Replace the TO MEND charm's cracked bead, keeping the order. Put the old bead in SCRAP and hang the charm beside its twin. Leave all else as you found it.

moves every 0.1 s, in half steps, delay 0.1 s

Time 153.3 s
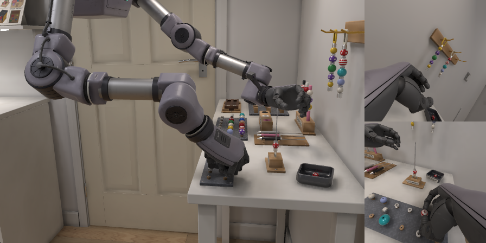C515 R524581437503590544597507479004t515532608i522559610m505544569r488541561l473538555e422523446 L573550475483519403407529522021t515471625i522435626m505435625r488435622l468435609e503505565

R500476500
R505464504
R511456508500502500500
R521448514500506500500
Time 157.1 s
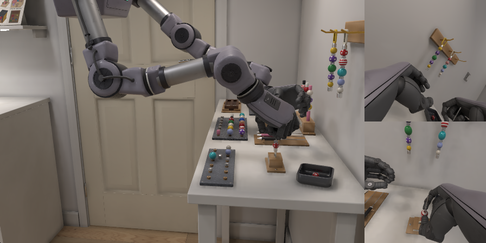C515 R557566451512590543591507460004t515532608i522559610m505544569r488541561l473538555e452529467 L573550475483519403407529522021t515471625i522435626m505435625r488435622l468435609e503505565

R500510500
hold
hold
hold
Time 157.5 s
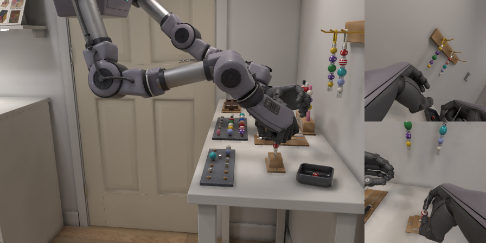C515 R557567451512590543591507459004t515532608i522559610m505544569r488541561l473538555e452529467 L573550475483519403407529522021t515471625i522435626m505435625r488435622l468435609e503505565

hold
hold
Rt501501500i500498499
Rt501500500i500499500
Rt500499500i500501500
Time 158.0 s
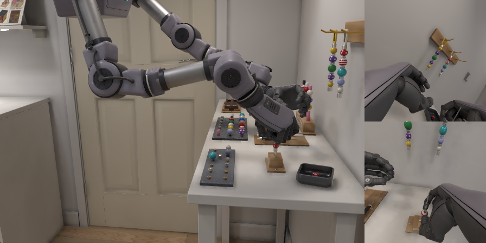C515 R557567451512590543591507459004t515532608i522559610m505544569r488541561l473538555e452529467 L573549475483519403407529522021t515471625i522435626m505435625r488435622l468435609e503505565

hold
Rt499499500i500502500
Rt500498500i500502500
Rt500497500i500503500
Rt500498500i500503500m500500502r500500502l500500502
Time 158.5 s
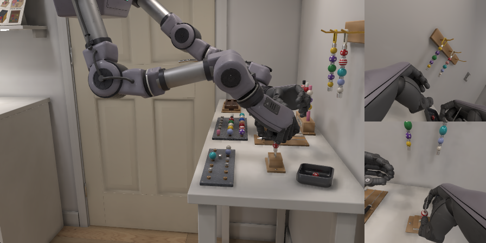C515 R557567451512590543591507459008t515530608i522562610m505544569r488541561l473538555e452529467 L573550475483519403407529522021t515471625i522435626m505435625r488435622l468435609e503505565

Rt500499500m500499504r500499503l500499503
Rm500499504r500499504
R497498490m500500503l500500502
R494496471m500500502r500500502l500500501
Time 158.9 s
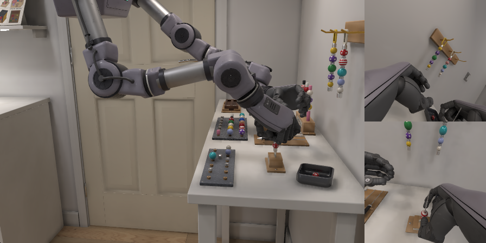C515 R557567450512590543591507459010t515529608i522564610m505543573r489540565l473538558e452529467 L573550475483519403407529522021t515471625i522435626m505435625r488435622l468435609e503505565

R475496461498498501500l500500501
R445496467498492501500
R417504479500486500500t501504500i500496500
R401514483502482499500t501502499i500498499
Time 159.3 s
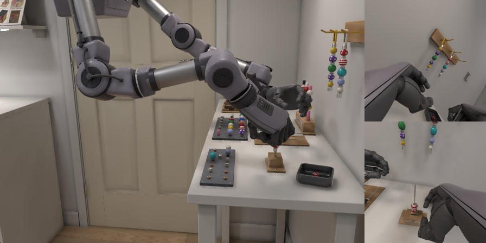C515 R546566443509590542593507464009t515529608i522563610m505543574r489540566l473538559e441528457 L573549475483519403407529522021t515471625i522435626m505435625r488435622l468435609e503505565

R406522483502480499500t501502499i500497499m500500497r500500498l500500498
R413528479500480500500t500501500i500499500m500500501r500500501l500500501
R432532486500484500500t500499500i500499500m500500501r500500501l500500501
R456536493500490500500t500501500i500498499m500500499r500500499l500500499
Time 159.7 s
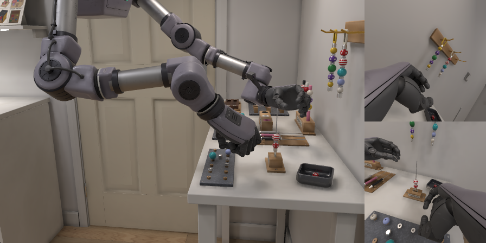C515 R527572440504590543597507477005t516531608i522561609m505543574r489540566l473538560e423523446 L573549475483519403407529522021t515471625i522435626m505435625r488435622l468435609e503505565

R480528501t500501500i500499500m500501500r500500499l500500499
R494514501t500502500i500498500m500500499
Rt500501501i500501501m500500502r500500501l500500501
Rm500500501
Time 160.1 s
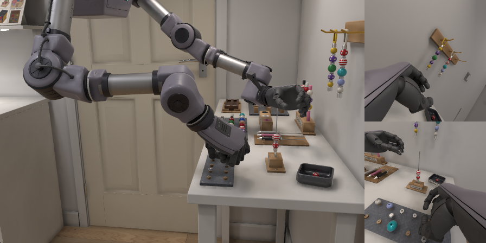C515 R525576440503590543598507479004t516533608i522559609m505543573r489540565l473538559e421523446 L573549475483519403407529522021t515471625i522435626m505435625r488435622l468435609e503505565

hold
hold
R504512516
R507522530
R505524531
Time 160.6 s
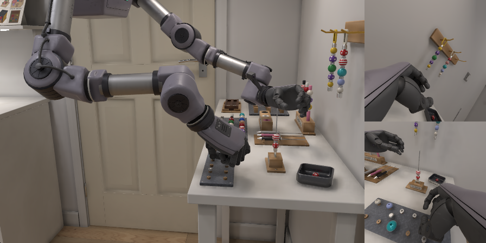C515 R525578442503590543598507479004t516533609i522560610m505544574r489540566l473538559e422525450 L573549474483519403407529522021t515471625i522435626m505435625r488435622l468435609e503505565

R502520517
R499516507501500502500
R500510504
hold
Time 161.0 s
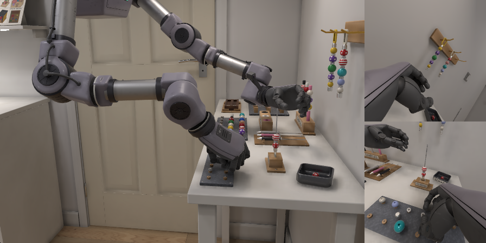C515 R526582446503590544597507479004t516533609i522560610m505544574r489540566l473538559e423527454 L573550475483519403407529522021t515471625i522435626m505435625r488435622l468435609e503505565

R500502500
Rt500502500i500498500
Rt500505500i500495500
hold
Rt500504500i500495500
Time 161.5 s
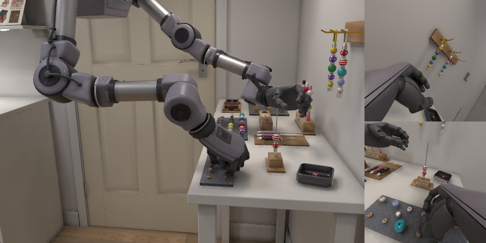C515 R526582446503590544597507479000t516536609i522556610m505544574r489540566l473538559e423527454 L573550475483519403407529522021t515471625i522435626m505435625r488435622l468435609e503505565

Rt500499500i500495500
Rt500499499i500499499
Rt500502498i500498498m500500498r500500499l500500499
Rm500500497r500500497l500500498
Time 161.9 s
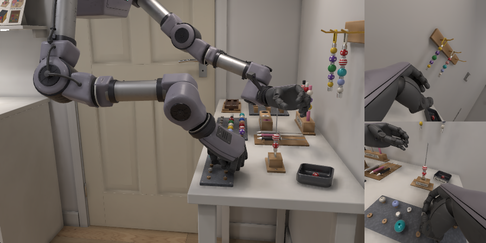C515 R526582446503590544597507479000t516535609i521554610m505544574r489540566l473538559e423527454 L573549475483519403407529522021t515471625i522435626m505435625r488435622l468435609e503505565

Rt500504499i500498499m500500497l500500497
Rm500500497r500500497
Rm500500497r500501498l500501498
Rr500501498
